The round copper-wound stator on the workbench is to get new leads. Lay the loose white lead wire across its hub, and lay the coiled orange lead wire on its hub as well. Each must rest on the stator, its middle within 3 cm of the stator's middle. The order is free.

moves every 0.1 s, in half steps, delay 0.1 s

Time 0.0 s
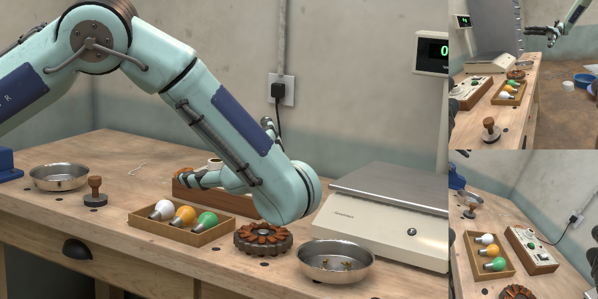C516 R504596576470507595585457530152t500408677i515590678m485590678e459533505 L373594662590507457457503410153t500592677i515409678m485409678e277518652

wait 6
R500500500
L500500500
hold
hold
R497502514496502502500t500504500i500497500m500497500
R493508535490504503500t500507500i500493500m500493500
R488512561482506504500t500509500i500490500m500490500
R484516581473508506500t500510500i500490500m500490500
R484518591467512507500t500509500i500490500m500490500
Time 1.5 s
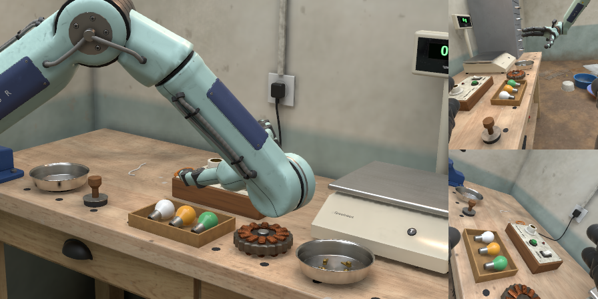C516 R502599585472515595587462531141t500417677i515581679m485581679e455528511 L373594662590507457457503410153t500592677i515409678m485409678e277518652

R482520591465516507500t500507499i500490499m500490499
R482518589465520507500t500506499i500490499m500490499
R482516587465520507500t500506500i500490500m500490500
R482516587465522505500t500507500i500490500m500490500
R480516587465522505500t500508500i500489500m500489500
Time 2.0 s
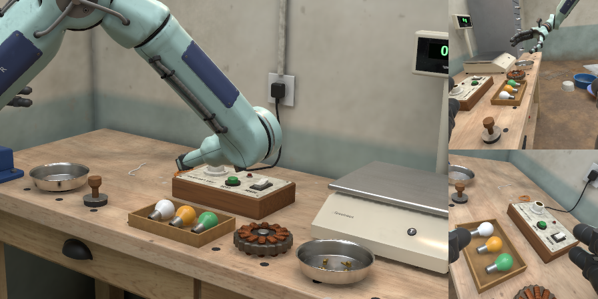C516 R498604606482538591593476528115t500428677i515566678m485566678e447519521 L373594662590507457457503410153t500592677i515409678m485409678e277518652

R476514586467524505500t500508500i500489500m500489500
R476514588469526505500t500508500i500495500m500495500
R474514588469526505500t500509500i500495500m500495500
R472514588471526505500t500509500i500495500m500495500
R472514588476526504500t500504500i500499500m500499500
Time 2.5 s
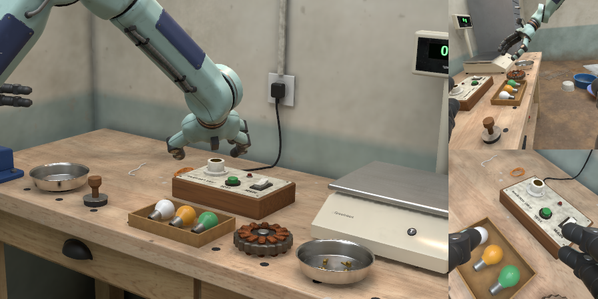C516 R492609631498564577599489512088t500442677i515553678m485553678e435511537 L373594662590507457457503410153t500592677i515409678m485409678e277518652

R470514588478526504500t500504500i500494500m500494500
R470514590480526504500t500501500i500499500m500499500e443500597
R465514595481526506500t500504500i500499500m500499500e434506608
R461514601483526506500t500509500i500495500m500495500
R456512602487524509500t500502500i500501500m500501500
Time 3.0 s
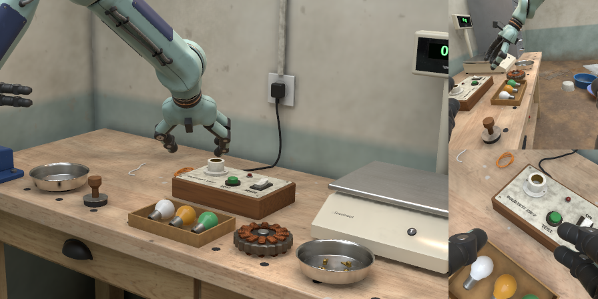C516 R485613651509576564600495493080t500447677i515549678m485549678e425512556 L373594662590507457457503410153t500592677i515409678m485409678e277518651

R452512602493522511500
R450512602495522510500
R448514602497520508500i500501500m500501500
R446514601496520504500
R447516600496518502500
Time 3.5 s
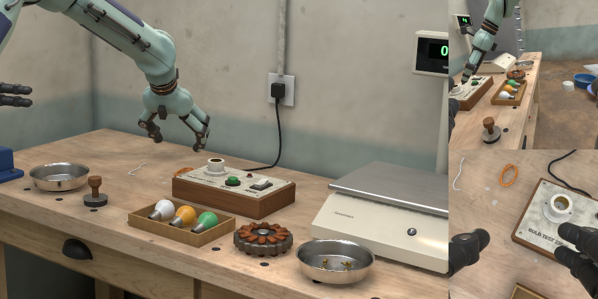C516 R473617678513582556596503473078t500449677i515549678m485549678e408521582 L373594662590507457457503410153t500592677i515409678m485409678e277518652

R447520600494516497500
R451526598493516493500
R451534594491516491500
R452540590493514489500e458596562
R458552581493512489500e479594548
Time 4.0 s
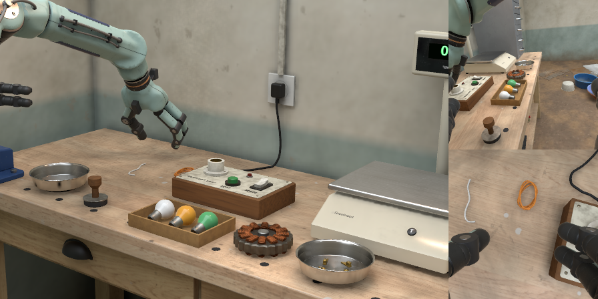C516 R458624706524585546591497458078t500449677i515549678m485549678e388546606 L373594662590507457457503410153t500592677i515409678m485409678e277518651

R467562569495510489500e490600543
R477566554497508490500e493594535
R484564539497506492500
R490550525
R495540516
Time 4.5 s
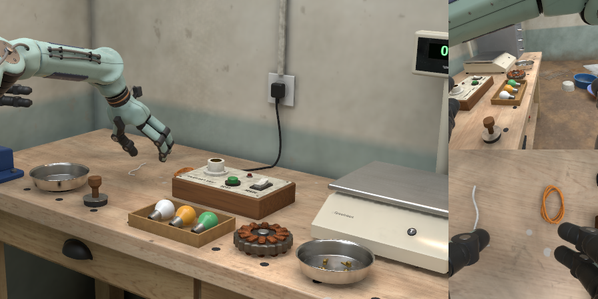C516 R451640721535585539586487451078t500449677i515549678m485549678e388570615 L373594662590507457457503410153t500592677i515409678m485409678e277518651

R499524510
hold
hold
hold
hold
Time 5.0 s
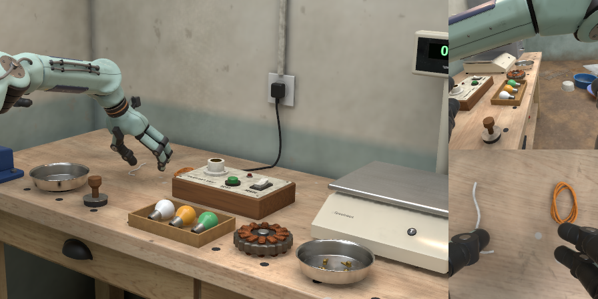C516 R451644722535585540586487451078t500449677i515549678m485549678e389572615 L373594662590507457457503410153t500592677i515409678m485409678e277518651

hold
R500506500
R500510498
R500512498
R500512500
R500512500
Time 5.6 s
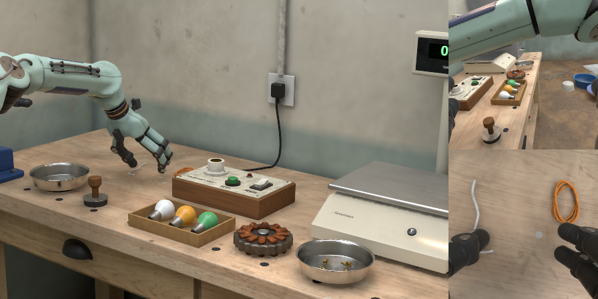C516 R451646722535585540586488451078t500449677i515549678m485549678e389573615 L373594662590507457457503410153t500592677i515409678m485409678e277518651

R502512500
R500512500
R500512498
R500512498
R500510500
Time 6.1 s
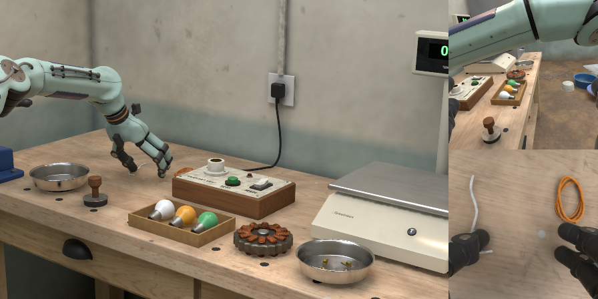C516 R451649722535585540586488451078t500449677i515549678m485549678e389574616 L373594662590507457457503410153t500592677i515409678m485409678e277518651

R500500500
hold
hold
hold
R502500498t500499500
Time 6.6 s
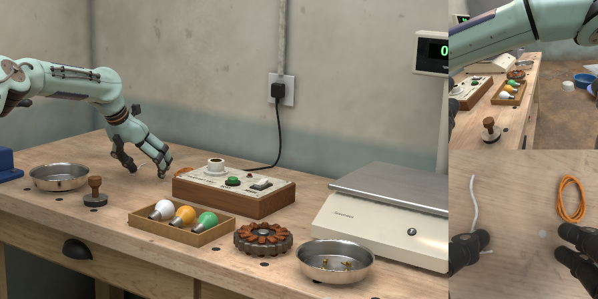C516 R451649722534585540586488451078t500449677i515549678m485549678e389574616 L373594662590507457457503410153t500592677i515409678m485409678e277518651

hold
R500500496
R495498484
R493498469
R492498455
R495498445
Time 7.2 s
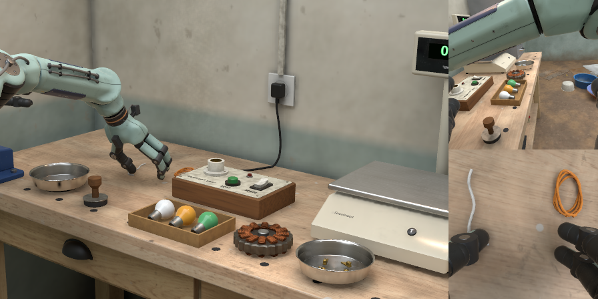C516 R450649719535585540586488451078t500449677i515549678m485549678e385569615 L373594662590507457457502410153t500592677i515409678m485409678e277518651

R498500440498502500500
R498500438
R496500437498500502500
R498498438498500502500
R498500440
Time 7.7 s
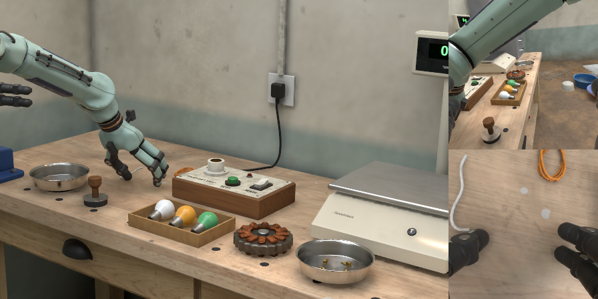C516 R449649702534585540587488451078t500449677i515549678m485549678e378550608 L373594662590507457457503410153t500592677i515409678m485409678e277518652

R500500440
R498500440496500502500
R498498438
R498500438
R499500442
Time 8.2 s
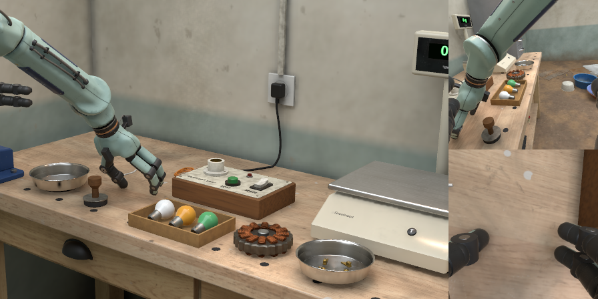C516 R449649687534586538587488451078t500449677i515549678m485549678e379540603 L373594662590507457457503410153t500592677i515409678m485409678e277518652

R499500450498502502500
R498500462
R500500480
R501500494
hold
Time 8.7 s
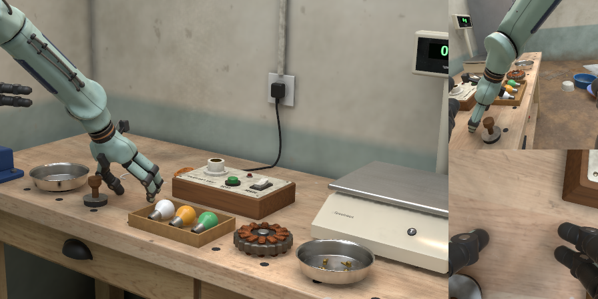C516 R448649676533586538586488451078t500449677i515549678m485549678e381532598 L373594662590507457457503410153t500592677i515409678m485409678e277518652

hold
R500488502
R501474508500498502500
R496466520493496505500
R489466529487496509500t500502500i500498500m500498500
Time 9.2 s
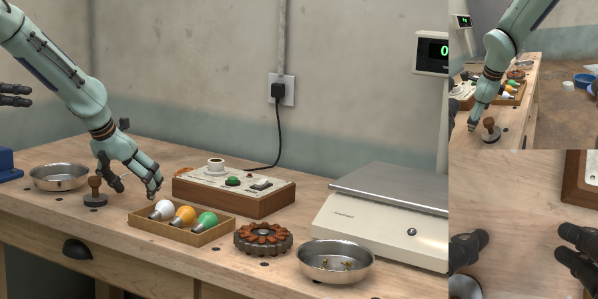C516 R448646677533587538587488451078t500449677i515549678m485549678e380531597 L373594662590507457457503410153t500592677i515409678m485409678e277518651

R478478538479494514500t500505497i500495496m500495496
R476490542474492518500t500509492i500491491m500491491e525546530
R480498540472492518500t500510488i500490487m500490487e543554532
R485500537474492518500t500510485i500491486m500491486e547560530
R483504533478492516500t500510490i500491491m500491491e545566532
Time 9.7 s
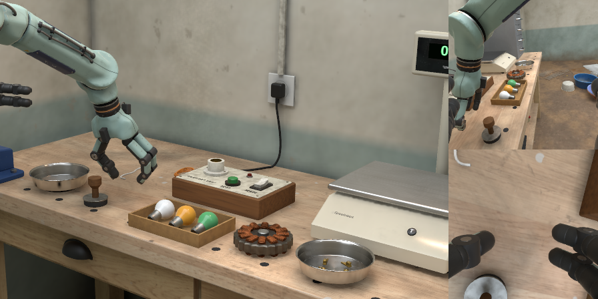C516 R443642687519596520591491459055t500460666i515538667m485538667e385543605 L373594662590507457457503410153t500592677i515409678m485409678e277518651

R485512527481494514500i500491496m500491496
R490516521483494512500t500504499i500490499m500490499
R490518519485494513500t500503500i500489500m500489500
R493522515487496513500t500504500i500493500m500493500
R497532510487496511500t500506500i500495500m500495500
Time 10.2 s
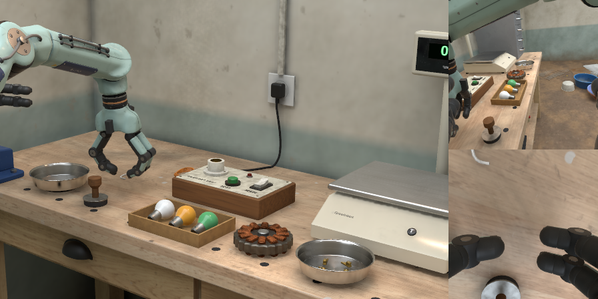C516 R439645692507600504594495466031t500469659i515523660m485523660e397563612 L373594662590507457457503410153t500592677i515409678m485409678e277518651

R500528504t500508500i500496500m500496500
Rt500502500i500499500m500499500
R498500500500500502500t500503498i500495498m500495498
Rt500501500i500499500m500499500
Rt500504500i500499500m500499500
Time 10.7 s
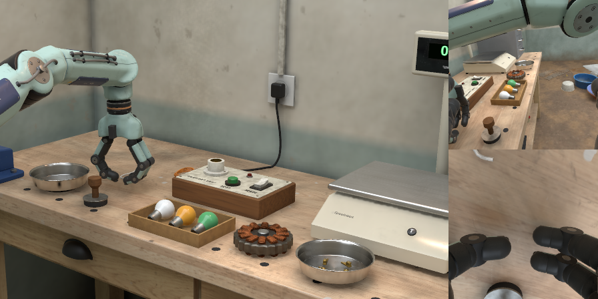C516 R439649693502600499594497467018t500476658i515517659m485517659e402572613 L373594662590507457457503410153t500592677i515409678m485409678e277518651

R500498504502498500500t500504501i500501501m500501501
R497488514506494499500t500500501i500504501m500504501
R495482528512490497500t500492500i500509500m500509500
R494480540518482496500t500489501i500512500m500512500
R492482545524478496500t500491501
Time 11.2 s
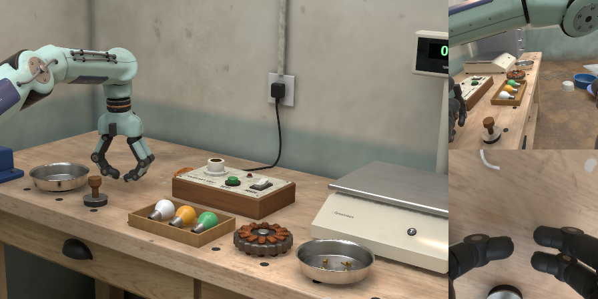C516 R438648696503600503596498471022t500477659i515521660m485521660e401570613 L373594662590507457457503410153t500592677i515409678m485409678e277518651

R490486547528474497500t500495500
R492488547529474495500
R492492545529476495500
R492496545531476495500
R494498546530474497500
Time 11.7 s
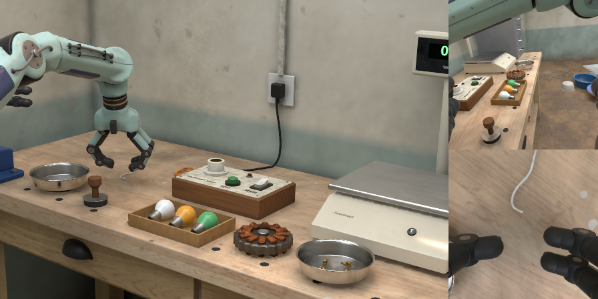C516 R436644710503596529600498494040t500468659i515530660m485530660e398559610 L373594662590507457457503410153t500592677i515409678m485409678e277518651

R494500544528474497500
R494500544529474495500
R494502544531474495500
R494502546530474497500
R496504546528474497500
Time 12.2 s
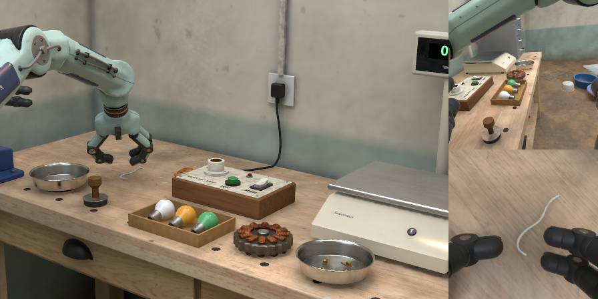C516 R434644722497585553598493517040t500467659i515530660m485530660e405557607 L373594662590507457457503410153t500592677i515409678m485409678e277518651

R493506550528474497500
R493510552528476497500
R493514554526478496500
R495516554522480496500
R496516546514488499500
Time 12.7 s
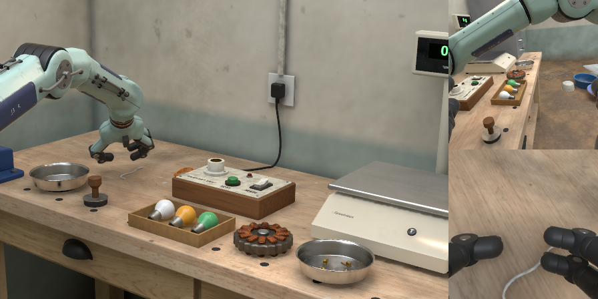C516 R432646736487572569592483535040t500467659i515530660m485530660e415571608 L373594662590507457457503410153t500592677i515409678m485409678e277518651

R497516534508496501500
R498510518
hold
R500500502
hold
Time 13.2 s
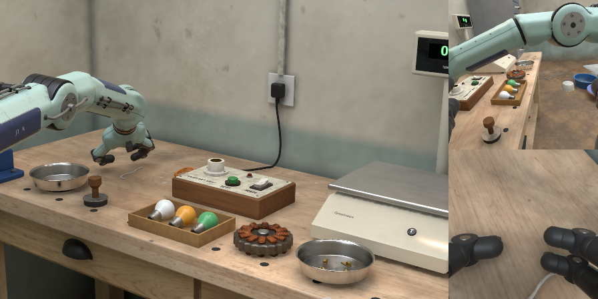C516 R431648742484568571591481538040t500467659i515530660m485530660e414581610 L373594662590507457457503410153t500592677i515409678m485409678e277518651

hold
R500502500
R500506498500502502500
R500510498
R500512500500502502500
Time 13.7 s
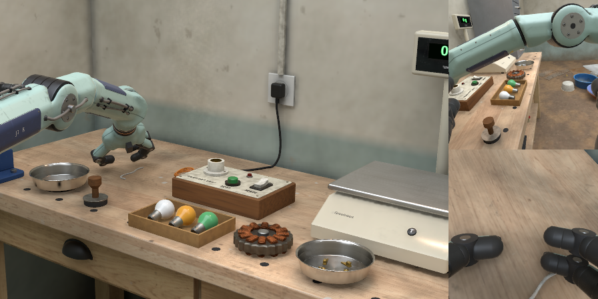C516 R431649742484568572591482537040t500467659i515530660m485530660e414581610 L373594662590507457457503410153t500592677i515409678m485409678e277518651

R498512500
R498512500
R500510500
R500510500
R500512500
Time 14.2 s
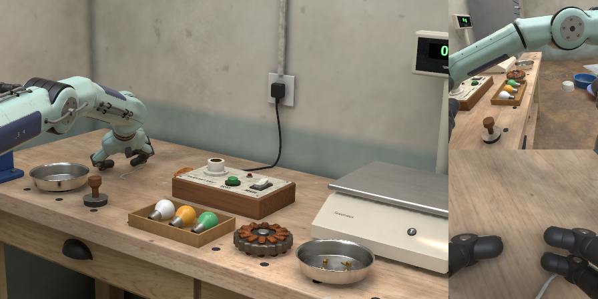C516 R431652742485568572592483536040t500467659i515530660m485530660e414584611 L373594662590507457457503410153t500592677i515409678m485409678e277518651

R500512498
R500514498
R500500500
hold
hold
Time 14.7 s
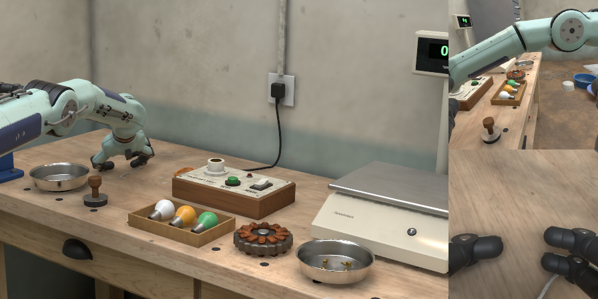C516 R431653742485568572591482536040t500468659i515530660m485530660e414584611 L373594662590507457457503410153t500592677i515409678m485409678e277518651

hold
hold
hold
R509500495498504500500
R519500490498508500500
R526500482496512500500
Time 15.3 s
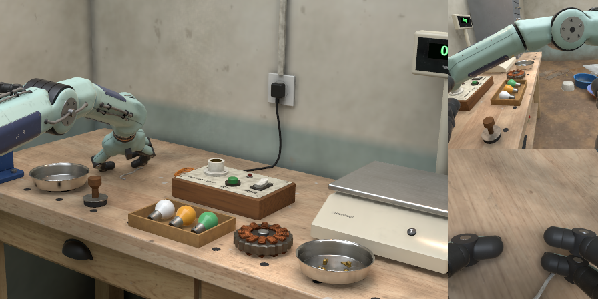C516 R432653742486569571592483535040t500468659i515530660m485530660e414583611 L373594662590507457457503410153t500592677i515409678m485409678e277518651

R526500476496514500500
R525500472494514499500
R523500468494514499500m500501501
R521500466492516499500
R517500463490516499500
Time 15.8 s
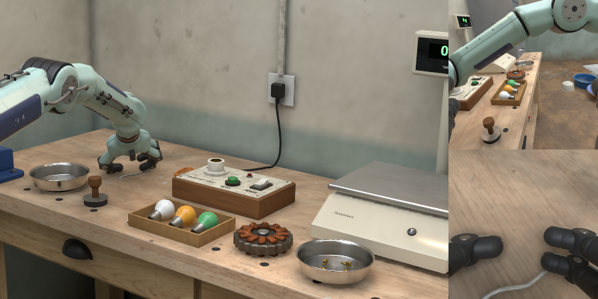C516 R439653734496572569596484522040t500467659i515530660m485531660e415569608 L373594662590507457457503410153t500592677i515409678m485409678e277518652

R513500463488514499500
R509500465490512499500
R507500469492510501500
R504502476492508501500m500500499
R503502486
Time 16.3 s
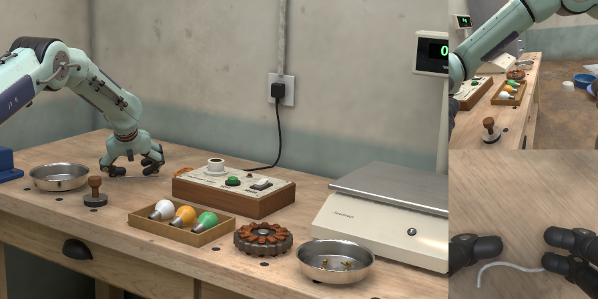C516 R442653725503577564598485514040t500467659i515530660m485531660e411560607 L373594662590507457457503410153t500592677i515409678m485409678e277518652

hold
hold
hold
hold
R500500498500502500500
R501500492498506500500
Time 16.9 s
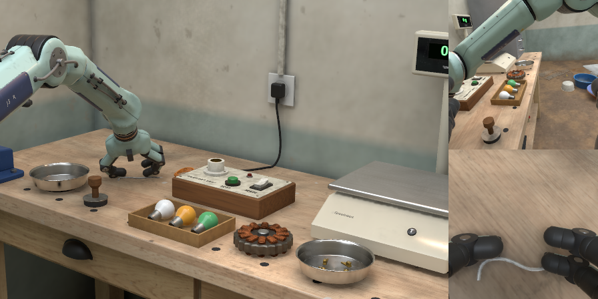C516 R442653724504578563598485513040t500467659i515530660m485531660e410560607 L373594662590507457457503410153t500592677i515409678m485409678e277518651

R502500482496510500500m500500501
R500500474492514501500
R501500468490518501500
R504500462490522501500
R504502456490524501500m500499500
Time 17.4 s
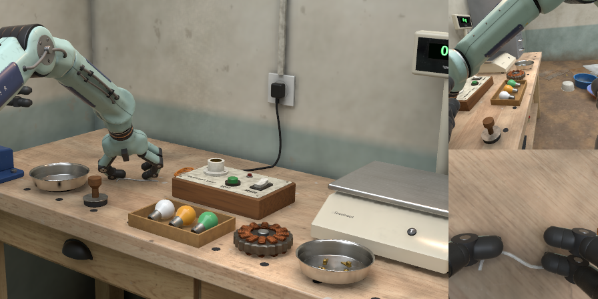C516 R443654718510581557599486502040t500467659i515530660m485531660e405556607 L373594662590507457457503410153t500592677i515409678m485409678e277518651

R504502452488526503500
R502502452486526503500
R502502452486528505500
R502502452486528505500
R504502452486528505500
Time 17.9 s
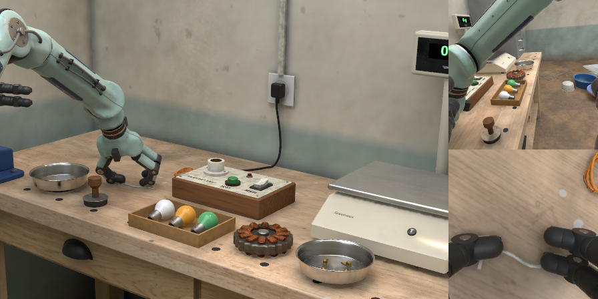C516 R444654704520588543597489478040t500467659i515530660m485530660e390549607 L373594662590507457457503410153t500592677i515409678m485409678e277518651

R504502456485530507500
R503500464487530507500m500501501
R502498474489526507500
R503490486492512503500m500501500
R502484496494496501500
